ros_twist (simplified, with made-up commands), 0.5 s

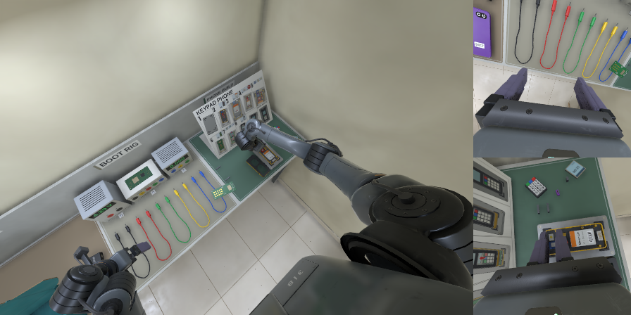R 469 -433 56, -4 -61 -79, -100 -2 6, 17. L 370 270 227, 12 -10 -99, 9 -99 11, 94. Base. Head -40 66. Camera 206 -38 890, 31 -26 -91, -64 -77 0

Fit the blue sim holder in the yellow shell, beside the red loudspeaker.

right_twist: {linear: {x: 0.003, y: 0.004, z: -0.026}, angular: {x: -0.01, y: -0.01, z: -0.02}}
right_gripper: {position: 0.014}
left_twist: {linear: {x: 0.000, y: 0.000, z: 0.000}, angular: {x: 0.00, y: 0.00, z: 0.00}}
left_gripper: {position: 0.094}
cmd_vel: {linear: {x: 0.000, y: 0.000}, angular: {z: 0.000}}
head: {pan: 0.00, tilt: 0.00}
